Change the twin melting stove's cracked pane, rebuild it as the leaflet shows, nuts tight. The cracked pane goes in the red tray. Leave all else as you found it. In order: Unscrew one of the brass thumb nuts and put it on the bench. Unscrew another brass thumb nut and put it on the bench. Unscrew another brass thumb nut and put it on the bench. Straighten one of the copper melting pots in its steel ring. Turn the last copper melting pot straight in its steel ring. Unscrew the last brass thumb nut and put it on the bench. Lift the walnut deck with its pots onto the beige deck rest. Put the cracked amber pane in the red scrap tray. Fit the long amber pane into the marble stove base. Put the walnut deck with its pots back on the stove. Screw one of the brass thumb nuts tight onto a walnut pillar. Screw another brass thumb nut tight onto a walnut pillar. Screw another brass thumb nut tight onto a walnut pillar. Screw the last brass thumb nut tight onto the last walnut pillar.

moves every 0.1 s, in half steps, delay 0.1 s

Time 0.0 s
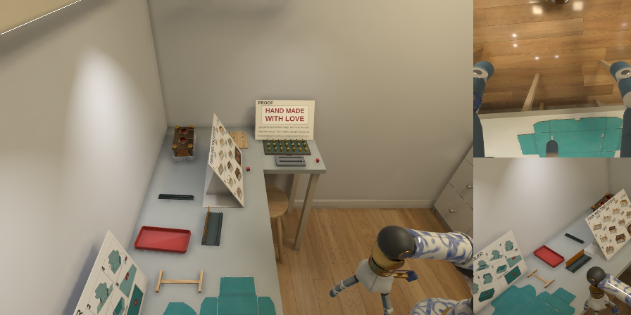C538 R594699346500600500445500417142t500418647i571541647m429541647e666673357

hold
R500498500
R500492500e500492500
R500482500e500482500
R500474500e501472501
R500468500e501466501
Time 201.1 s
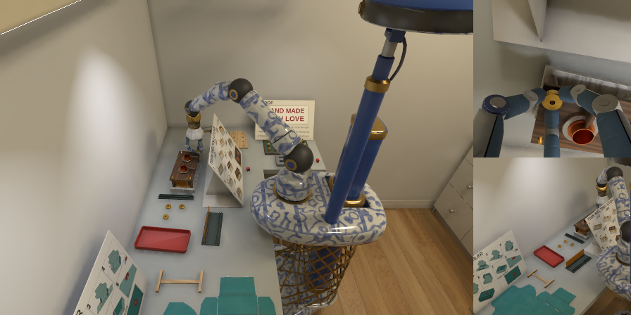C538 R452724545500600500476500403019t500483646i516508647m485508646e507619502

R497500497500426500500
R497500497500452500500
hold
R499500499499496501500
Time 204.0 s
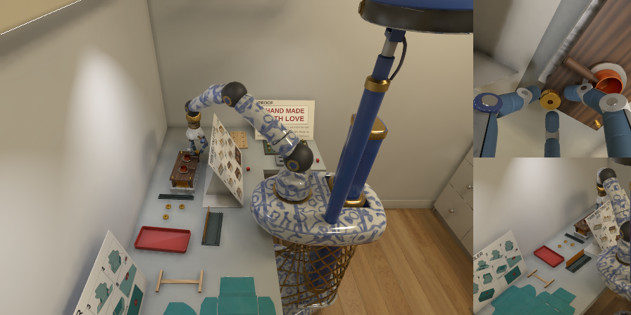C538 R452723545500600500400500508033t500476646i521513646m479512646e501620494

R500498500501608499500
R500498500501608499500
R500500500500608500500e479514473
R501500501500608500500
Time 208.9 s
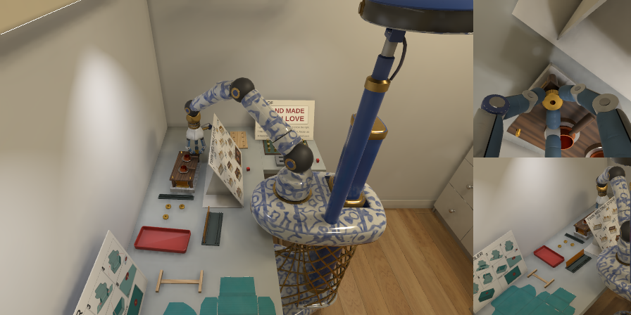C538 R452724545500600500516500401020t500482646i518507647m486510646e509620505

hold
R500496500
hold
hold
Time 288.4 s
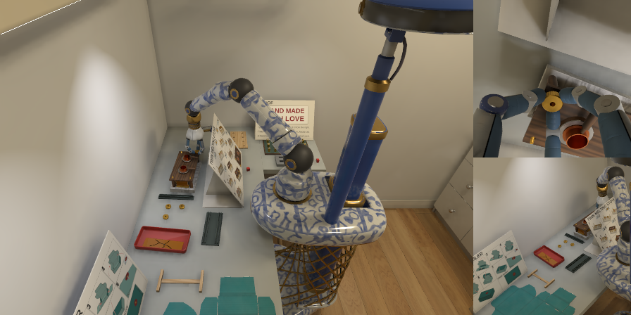C538 R452724545500600500471500404020t500483645i516509646m485510645e507619503

R500502500501610499500
R500502500501610499500i490495495m508493496
R500502500500610500500
R500502500500610500500
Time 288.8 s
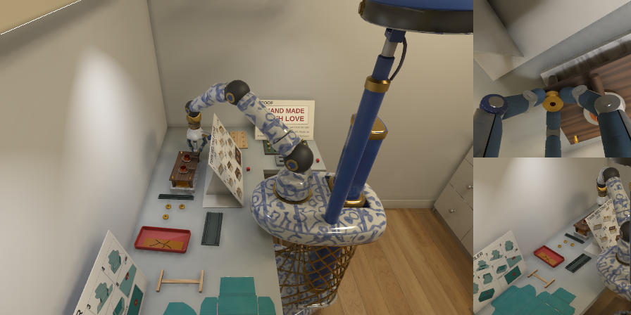C538 R452724545500600500410500457020t500483645i516509646m485510645e503619498

R500502503500610500500
R500502503500610500500
R499502501500610500500e476512473
R500502500500610500500
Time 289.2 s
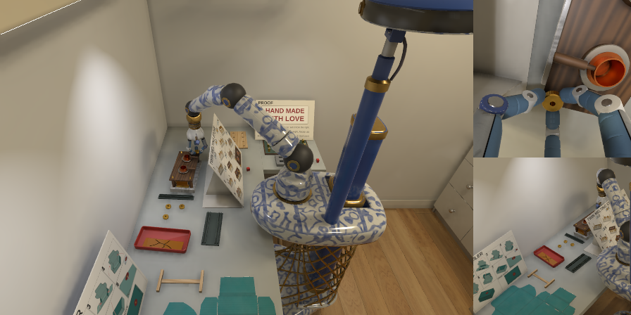C538 R452724545500600500407500538020t500482645i516509646m486509645e500621493

R500502500500610500500
R500502503500610500500i489496495m508495497
R500502503501610499500
R500502503501610499500
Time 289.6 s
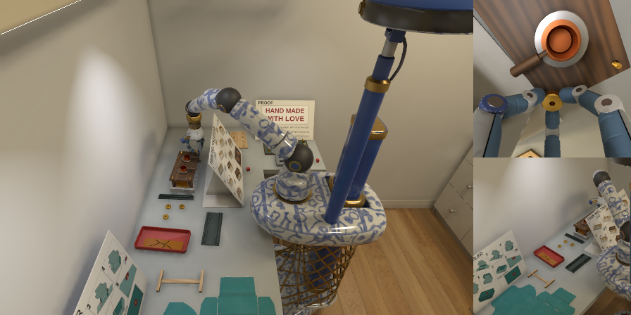C538 R452724545500600500466500594020t500482646i516509645m485509645e495623488

R500502503500610500500
R500502503500610500500
R501502501501610499500
R501502501501610499500i491496496m509497496
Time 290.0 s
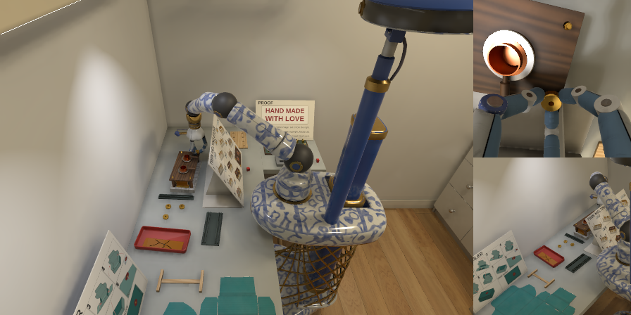C538 R452724545500600499546501589020t500481646i515509645m485508646e492626484

R500502503501610499500
R500502503501610499500e481524479
R500502503501606499500
R501502501501588501500
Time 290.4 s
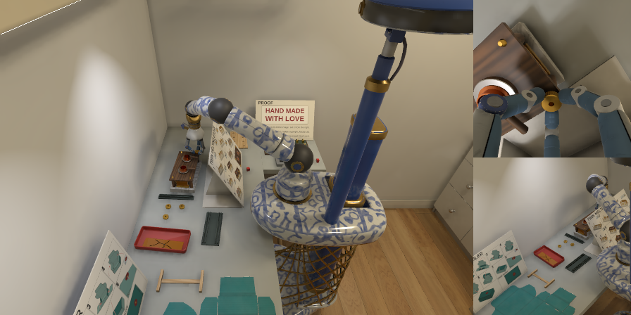C538 R452724545500600500597500526020t500482646i515509645m484509646e488630480

R501502501501564501500
R500502503501534499500
R500502503
R501500501500502500500i493495497
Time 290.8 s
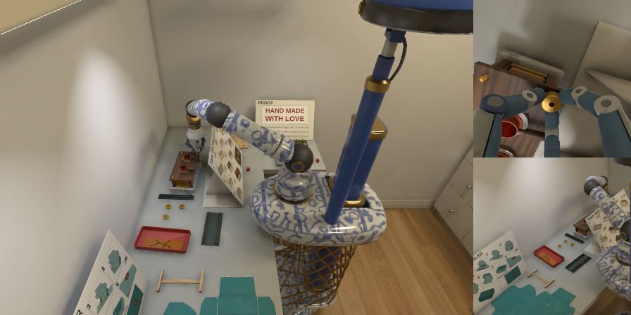C538 R452724545500600500597500477020t500482645i514510645m484509646e487632478

hold
Rt500505498i495496498m508496497
Rt500502499i498499499m503499499
Rt500499500i500501500m499500500
Rt500499500i501501500m499501500
R500502503t500498500i502501500m499501500
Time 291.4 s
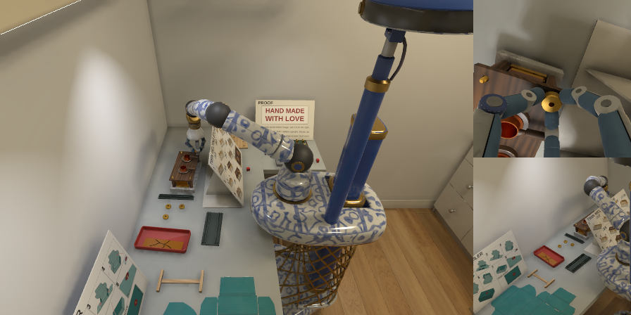C538 R452724545500600500597500476022t500481646i515510646m483509646e487632478

Rt500498500i502501500m498501500
R500500500t500498500i502501500m499501500
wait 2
Rt500499500i502501500m499501500
R500500500500496500500i503501501
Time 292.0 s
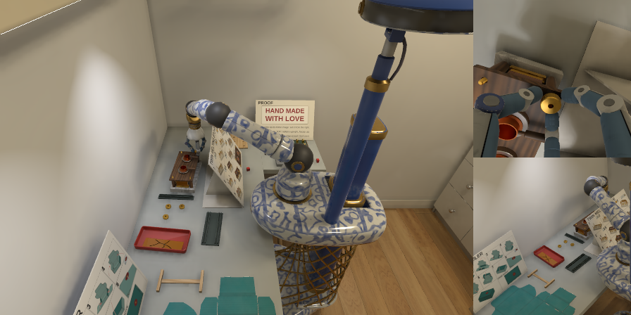C538 R452724546500600500597500476027t500478646i517511646m481511647e487632478

R499498499500476500500t500498501m498501500
R497496497500452500500
R499496499500424500500
R500498500500402500500i501500500
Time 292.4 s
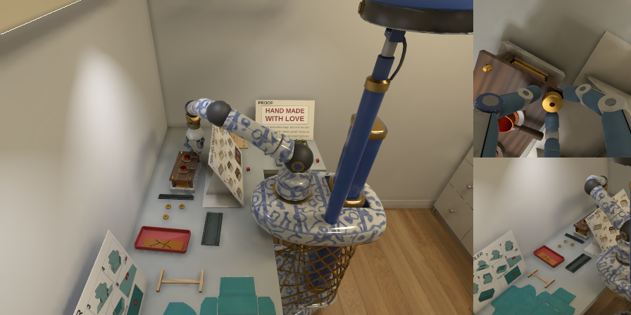C538 R452724545500600500600500503031t500476647i520512647m479512647e487631478

R501498501499394501500e512486513
R501500499499392501500i501500500
R500500500500392500500
R500498500500392500500
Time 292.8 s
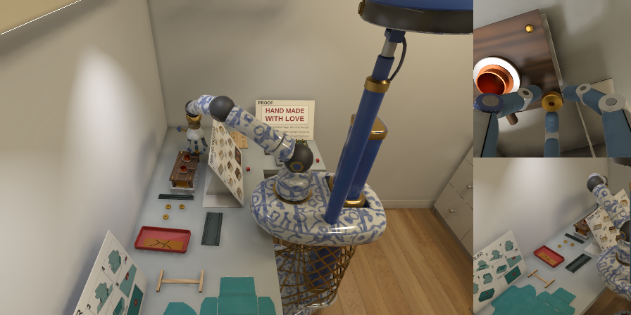C538 R452724545500600500567500574032t500476647i521512647m479512647e490628481

R500498500500392500500
R500498500499392501500
R500500500499392501500
R500500500500392500500
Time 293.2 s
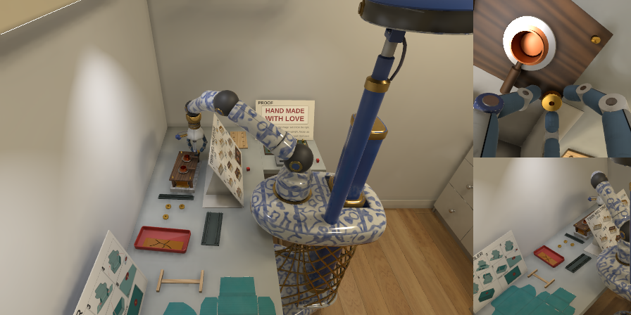C538 R452724545500600500490500599032t500476647i521512647m479512647e494624486

R500500500500392500500
R500498500497392500500
R500498500499392501500
R500500500500392500500
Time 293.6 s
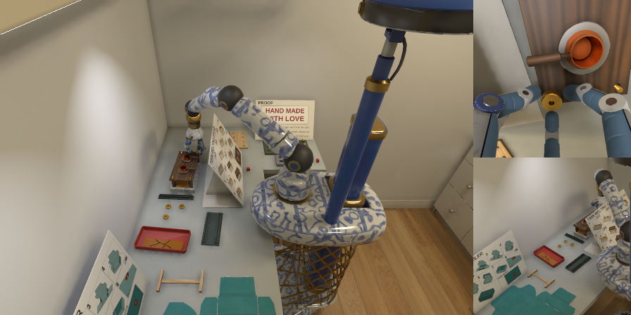C538 R452724545500600500420500560032t500476647i521512647m479512647e498622491

R500500500500392500500e512496516
R500500500500392500500
R501500499500392500500
R500498500499392501500
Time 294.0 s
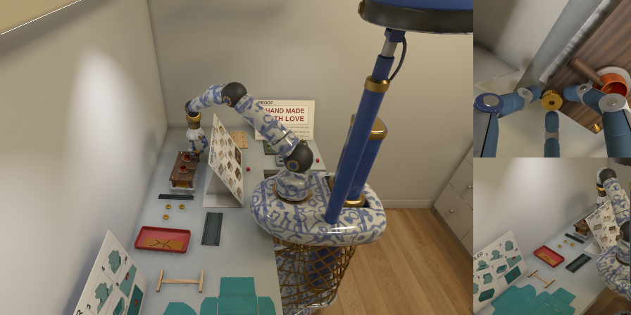C538 R452724545500600500402500481032t500476647i521512647m479512647e501620495

R500498500499392501500
R500500500500392500500
R500500500500392500500
R500500500500392500500
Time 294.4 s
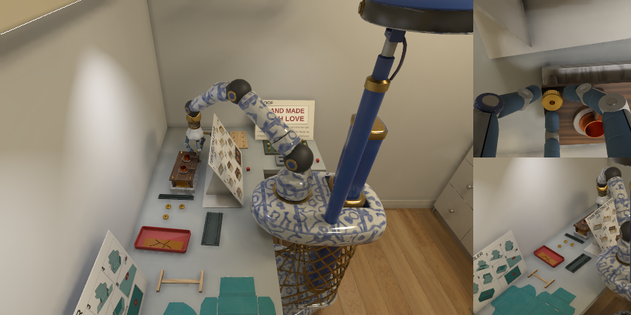C538 R452724545500600500448500414032t500476647i521512647m479512647e505619500

R500500500499392501500
R500500500499396501500
R500500500500416500500
R501502499500440500500t500503500i498499500m503499500
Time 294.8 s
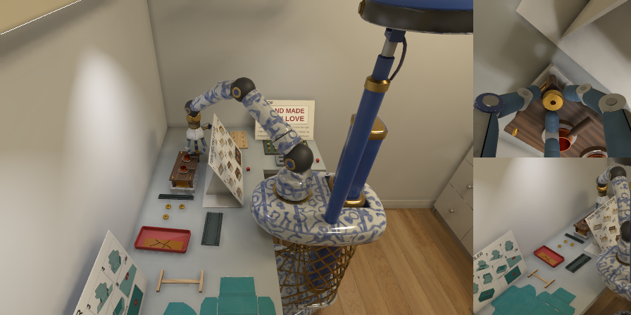C538 R452724545500600500525500403032t500476647i521512647m479512647e510620506

R501502499500468500500t500506500i493496500m508496500
R500500500500490500500i491495500m506496500
Rt500506500i496497500m505497500
Rt500502499i499499499m502499499
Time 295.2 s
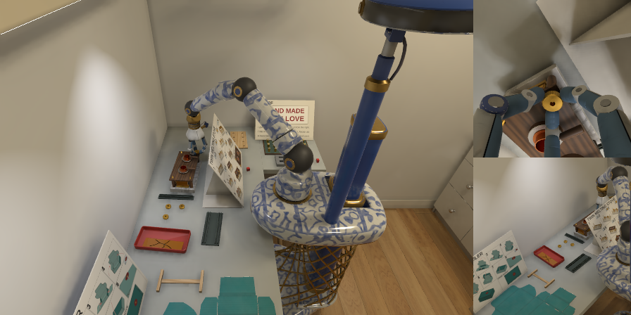C538 R452724545501600500545500411022t500481647i517510647m484509647e511620508

Rt500504498i494497497m506497497
R500500500t500507496i490494494m510494494
Rt500506497i491495495m508495496
R500500500500504500500i491495496
R500498500500524500500
R500498500500548500500
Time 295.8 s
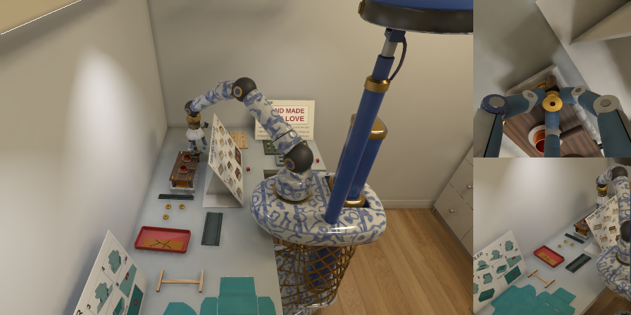C538 R452724545501600500544500410020t500482646i516509646m485509646e511620508

R500500500500574500500
R500498500500598500500e479496473
R500498500501608499500t500507497i489496495m508494496
R500500500501608499500t500508497i488495495m509494495
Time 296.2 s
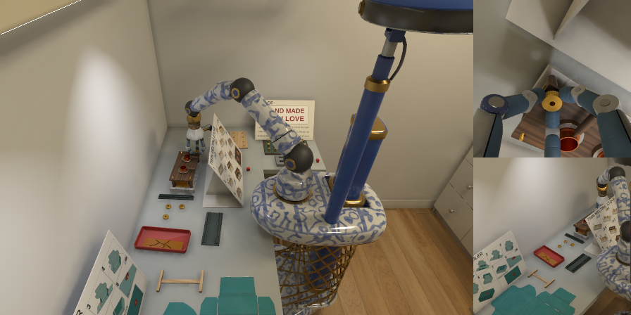C538 R452724545500600499491499400020t500482646i516508647m485509646e508620504

R500500500500608500500i488495494m510494495
R500498500500608500500
R500498500501608499500
R500500500501608499500
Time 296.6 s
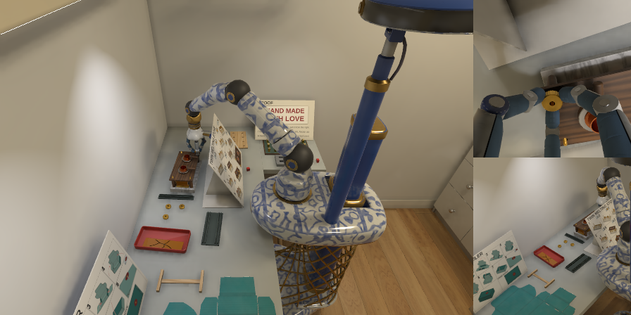C538 R452724545500600500420500440019t500482646i516508646m485509646e504620499

R500500500500608500500
R500498500500608500500
R500498500500608500500
R500500500500608500500
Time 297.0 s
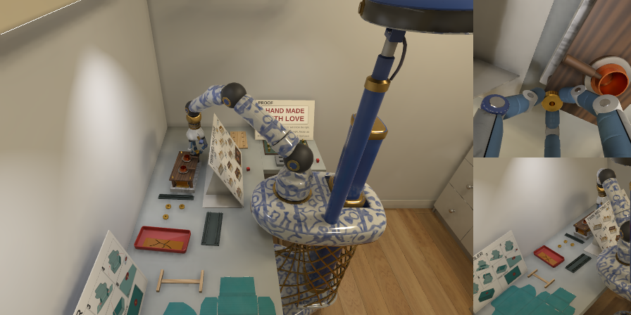C538 R452724545500600500402500518019t500482647i516508646m485509646e500621494

R500500500499608499500
R500498500500610497500
R500498500501608499500
R500500500503608500500
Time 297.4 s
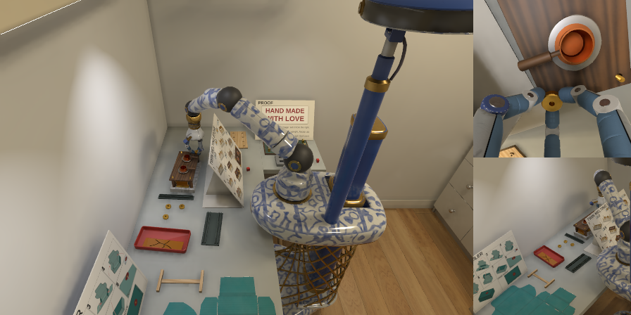C538 R452724545501600499448501585019t500482647i516508646m485509646e496623489

R500500500500608500500e480514475
R500498500500608500500
R500498500501608499500t500509496i488496495m509493495
R500498500501608499500
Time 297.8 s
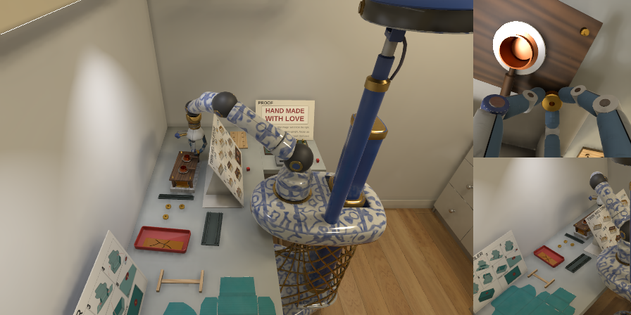C538 R452724545500600499528501596019t500482647i516508646m485509646e492626484

R499500501501608499500
R500500500501608499500
R500498500500608500500
R501498501500606500500i490494495m511494494
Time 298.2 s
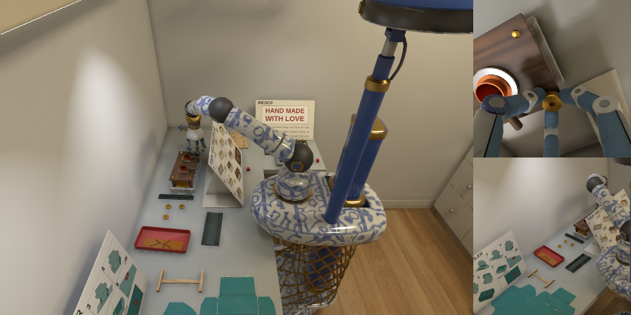C538 R452724545500600500590500544019t500482646i515510646m484508647e489629480

R501498501501586499500
R501498501501560499500
R500498500500532500500
hold
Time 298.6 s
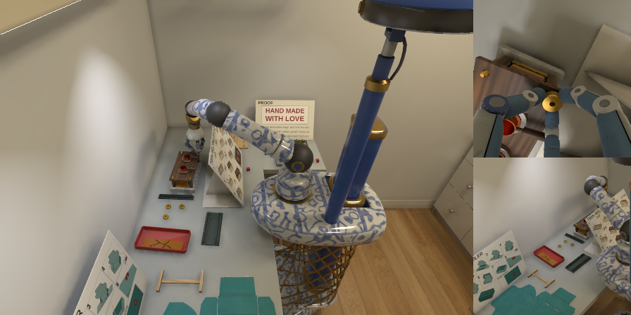C538 R452724545500600500598500481019t500482646i515509646m484509646e487632478

hold
Rt500505498i493497497m507496497
Rt500502499i498499499m502499499
Rt500499500i501500500m499500500
Rt500499500i501500500m499500500
Rt500498500i501501500m499501500
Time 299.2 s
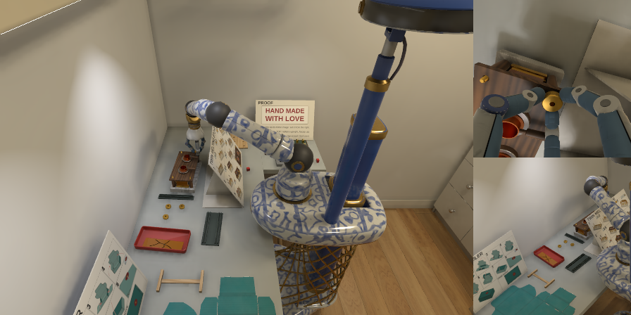C538 R452724545500600499597500477023t500481647i517510647m483510647e487632478

Rt500498500i502501500m498501500
Rt500495500i504502500m496502500
hold
hold
hold
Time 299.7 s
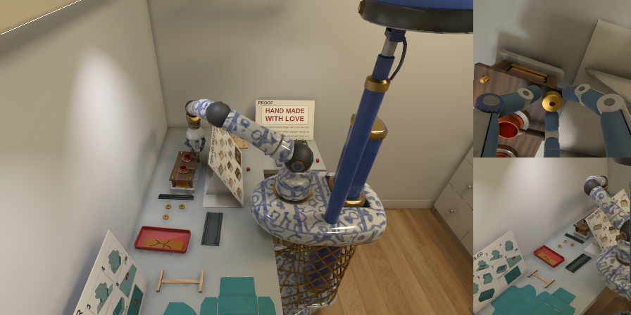C538 R452724545500600499597500477031t500476647i520512647m479512647e487632478

R500500500500498500500
R500500500500478500500e500502497
R500498500500452500500i501500500
R500498500500424500500
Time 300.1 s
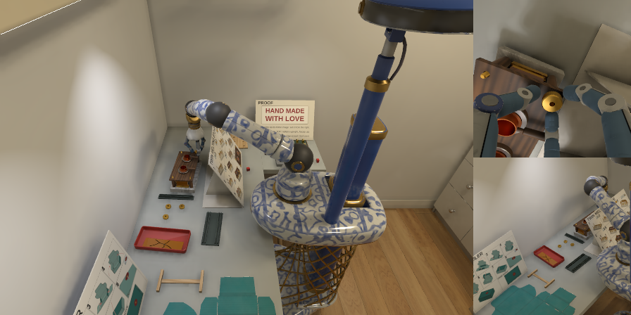C538 R452724545500600500599500489032t500476647i521512647m479512647e487632478

R501498501500402500500
R501500501500394500500
R500498500499392501500
R500498500499392501500
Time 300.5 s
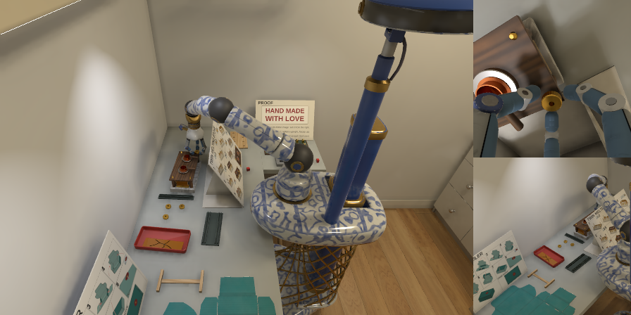C538 R452724545501600500581500559033t500476647i521512647m479512647e489629481

R500498500499392501500
R500500500500392500500e512488513
R500500500500390500500
R501500499499392501500
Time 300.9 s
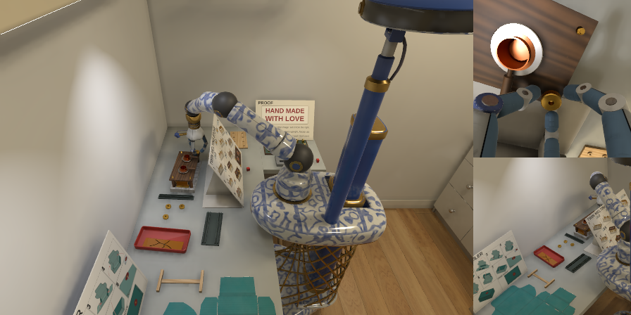C538 R452724545501600500511500599033t500476647i521512647m479512647e493625485

R501498501499392501500
R500498500499392501500
R499500499500392500500
R499500499500392500500
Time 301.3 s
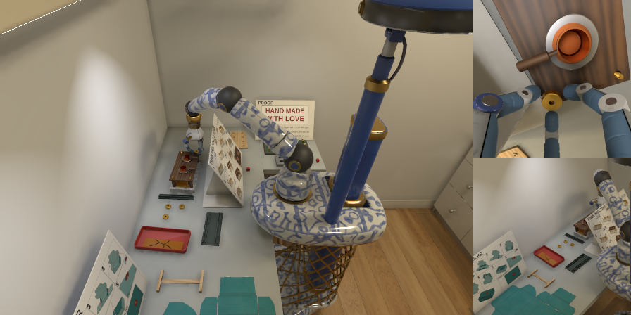C538 R452724545500600500434500575033t500476647i521512647m479512647e497622489

R500500500499392501500
R501498501499392501500
R500498500500392500500e513496518
R500500500500392500500
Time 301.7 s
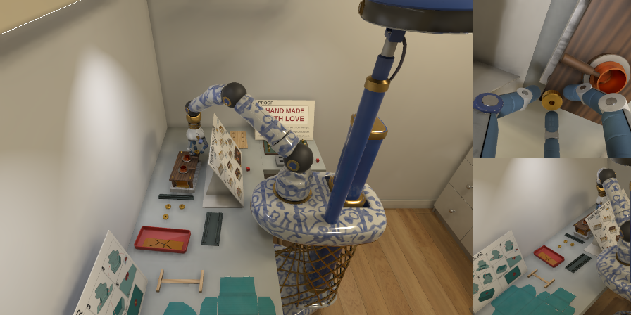C538 R452724545500600500400500501033t500476647i521512647m479512647e501620495

R500500500500392500500
R500498500500392500500
R500500500499392501500
R500500500499392501500
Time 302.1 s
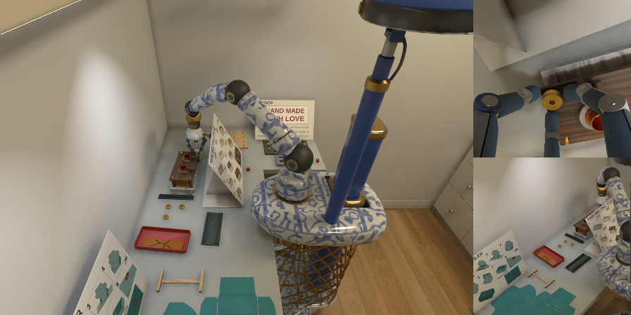C538 R452724545500600500432500427033t500476647i521512647m479512647e504619499

R500500500500392500500
R500498500500392500500
R500500500500396500500
R501502499499416501500
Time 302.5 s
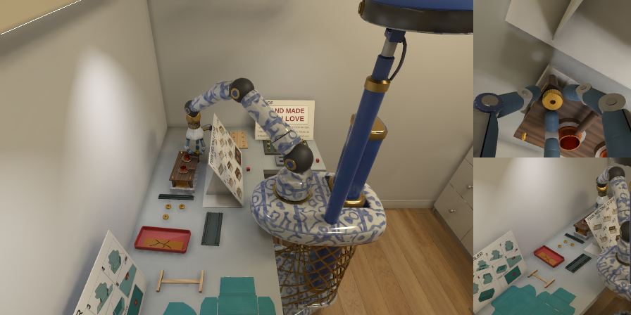C538 R452724545501600500508500400033t500476647i521512647m479512647e508620504

R501502499499440501500t500503500i497499500m504498500
R500500500500468500500t500509500i495497500m506497500
Rt500505500
Rt500505500i495497500m506497500
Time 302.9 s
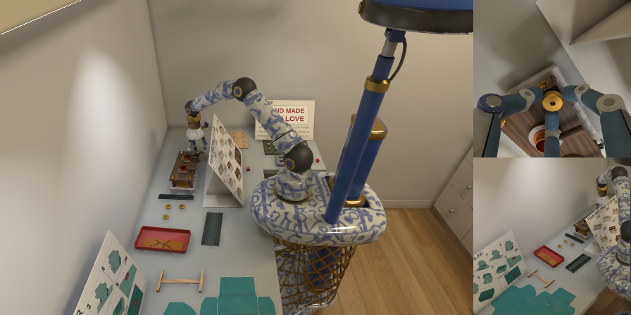C538 R452724545501600500545500411025t500481647i519510647m482510647e511620508

Rt500501499i498499499m503498499
Rt500505498i495497497m505497497
Rt500508497i491495495m509495495
Rt500507497
R500500500500504500500m508496496
R500500500500522500500
R500500500500546500500
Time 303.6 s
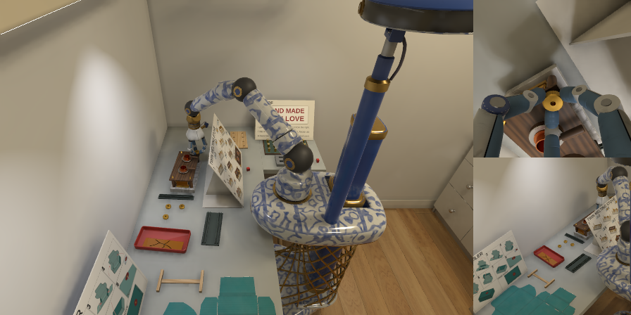C538 R452724545501600500543500410020t500483646i517509646m484509647e511620507

R501500499500576500500e483494478
R501498499500598500500
R500498500501606499500t500508497i490496496m508493496
R500500500501608499500t500509496i489496495m509493495
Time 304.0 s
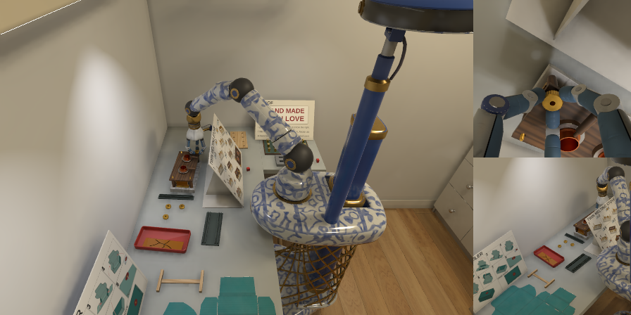C538 R452724545500600500491500400020t500482646i517508646m485509646e508619504

R500500500500610500500i488496495m509492495
R501498499500608500500t500509496
R499500499500608500500
R499500499501608499500
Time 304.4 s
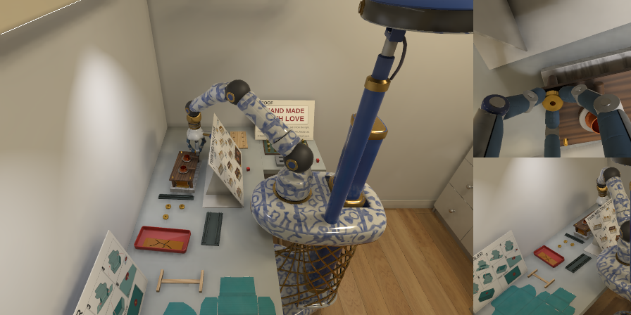C538 R452724545500600500420500440020t500483646i517509646m485509646e504619499

R499498499500608497500
R500500500500608500500
R500500500500608500500
R500498500500608500500
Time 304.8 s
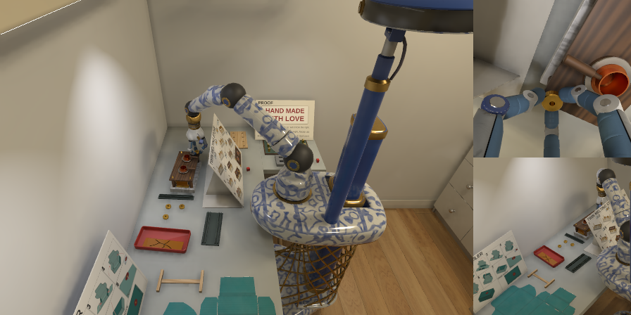C538 R452724545500600500402500518020t500482646i516508646m485508646e500621494

R500500500500610500500
R500500500501608499500
R499498501501608499500e479516473
R499498501500608500500
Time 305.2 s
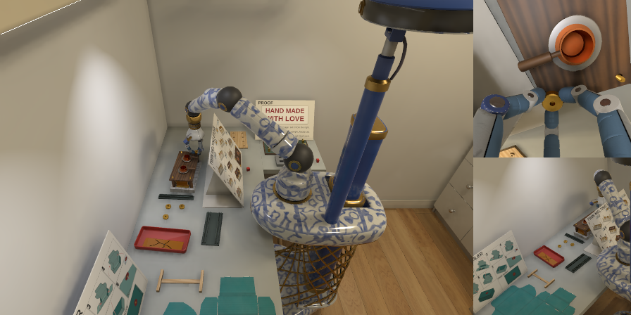C538 R452724545500600500448500585020t500482646i516509646m485508646e496622489

R500500500500608500500
R500500500501608499500
R500498500501608499500
R500498500501608499500
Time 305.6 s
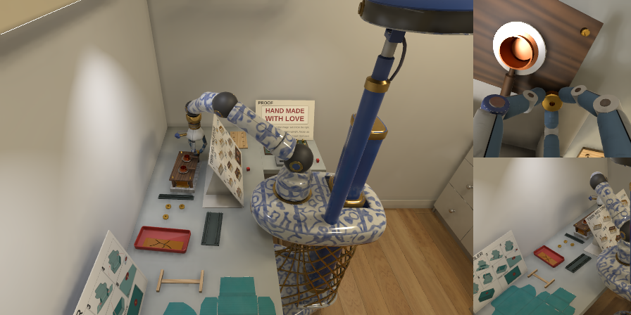C538 R452724545500600500528500596020t500482646i516509646m484508647e492626484

R500500503501608499500i490495496
R501500501501610499500
R501498501500608500500
R501500501500604500500e486520481
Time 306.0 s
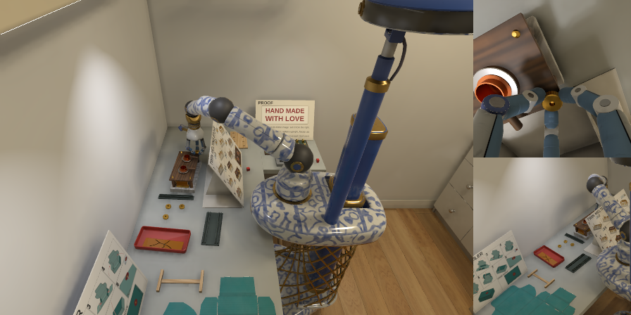C538 R452724545501600500590500544020t500482646i516509646m484508647e489629481

R501500501501586499500
R500498500501562499500
R500498500500532500500
R501500501500510500500t500508497i492495496m509494496
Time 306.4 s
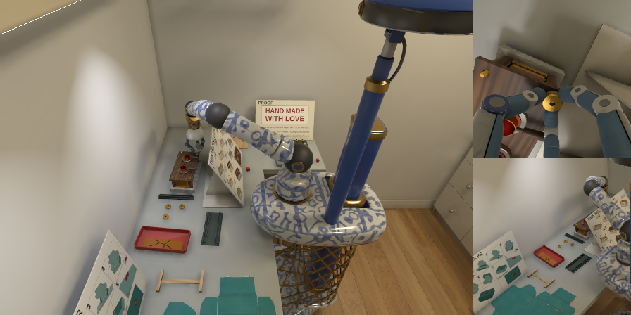C538 R452724545500600500598500481020t500482646i516509647m484508647e486633477

hold
Rt500507497i494496497m507494496
Rt500505498i495497498m505496497
Rt500502499i498499499m502499499
Rt500499500i500501500m500501500
Rt500499500i501501500m499501500
Rt500498500i502501500m499501500
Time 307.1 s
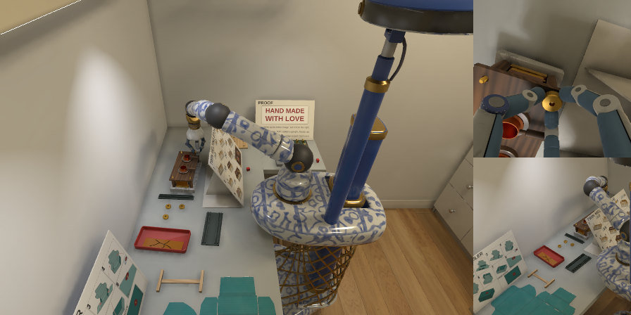C538 R452724545500600500597500476023t500481647i517509647m482509647e486633477

Rt500498500i502501500m498501500
Rt500495500i504503500m496503500
Rm495503500
Rm497502500
hold
R500498500500496500500
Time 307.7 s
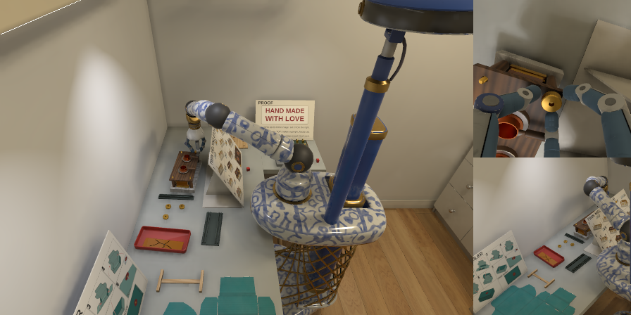C538 R452724545500600500597500476033t500476647i521512647m478512647e486633477

R500498500500476500500m501500500
R500498500500452500500
R500498500500424500500
R499498499500402500500
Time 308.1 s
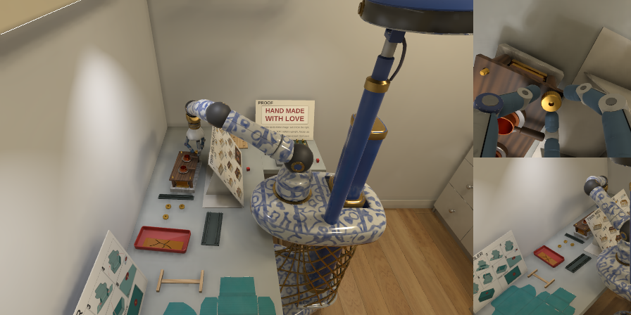C538 R452724545500600500600500495033t500475647i521512647m479512647e487632478

R500500500499394501500
R500500500499392501500
R500500500500392500500e512486513
R499498499499392501500
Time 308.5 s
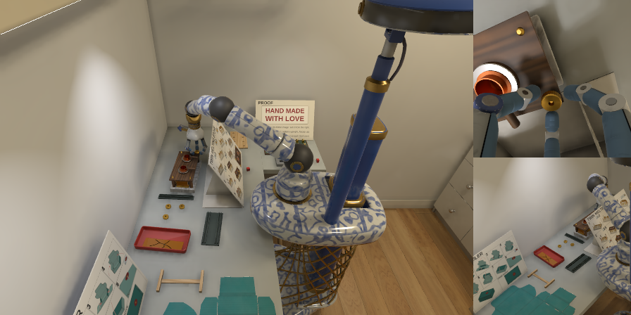C538 R452724545500600500574500567033t500475647i521512647m479512647e490628482

R500498500499392501500
R501498501499392501500
R501500499500392500500
R500500500500392500500
